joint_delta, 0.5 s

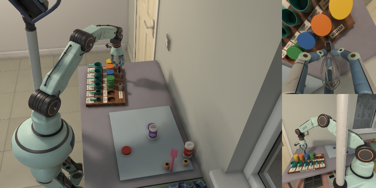R joints -50 48 63 -9 62 41, 428 491 145, 8 0 -100, 97 22 8, 16, tips 0 -15 146, 15 9 145, -14 8 146. Torso joints 308. Base. Camera 223 -1117 1344, 17 72 -67, 98 -19 4

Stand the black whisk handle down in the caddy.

R500500500500500500541t500477500i517509501m481511500 B500500500
